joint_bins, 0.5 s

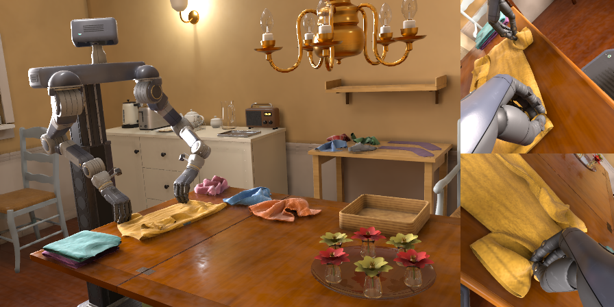R joints 16 -50 -14 118 -1 -33 -16, 244 -141 776, 0 0 -100, 99 10 0, 0, tips 16 55 118, 22 61 126, 3 53 123, -12 52 122, -28 53 110. L joints -89 -46 57 99 79 -62 -81, 284 164 775, 0 -3 -100, 8 100 -3, 1, tips 16 -43 121, 21 -58 124, 4 -60 124, -13 -58 122, -28 -60 109. Torso joints 628. Base. Camera 1687 -1253 1362, -61 77 -19, 79 61 -7

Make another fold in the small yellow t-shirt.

128 128 128 128 128 128 128 0 128 128 128 128 128 128 128 128 128 128 128 128 128 128 128 127 129 128 129 126 129 131 0 128 128 130 128 131 130 128 134 129 128 137 128 128 135 128 128 128 128 128
